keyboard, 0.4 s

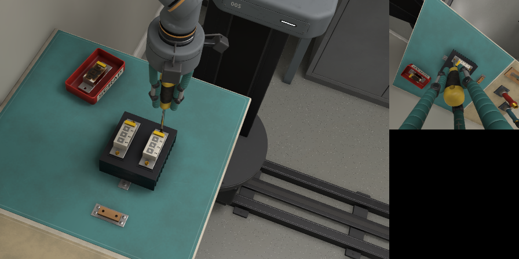R 62 876 646, 0 100 1, 84 1 -55, 28. Base. Camera 1915, 11 83 55, 99 -14 0

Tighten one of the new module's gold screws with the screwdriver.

> s2 q46 l1 x9
